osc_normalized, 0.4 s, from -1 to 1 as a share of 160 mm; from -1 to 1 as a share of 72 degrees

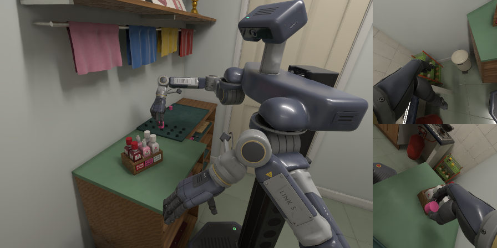R 423 -351 196, 0 -1 -100, 20 98 -1, 24, tips 14 27 124, 23 65 125, 6 66 125, -10 43 56, -22 42 51. L 293 293 264, 0 0 -100, -100 0 0, 96, tips 15 12 123, 21 -106 124, 4 -106 125, -13 -107 122, -28 -104 102. Base. Camera 336 617 678, -5 -89 -45, -100 4 4

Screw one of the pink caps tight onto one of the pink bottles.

[0.345, 0.353, 0.154, 0.006, -0.001, 0.320, 0.82, 0.000, 0.000, 0.000, 0.000, 0.000, 0.000, 0.000, 0.000, 0.000, 0.000, 0.000, 0.000, 0.000, 0.000, 0.000, 0.001, 0.002, -0.001, 0.000, 0.000, 0.000, -1.00, 0.000, 0.000, 0.000, 0.000, 0.000, 0.000, 0.000, 0.000, 0.000, 0.000, 0.000, 0.000, 0.000, 0.000, 0.000, 0.000, 0.000, 0.000]
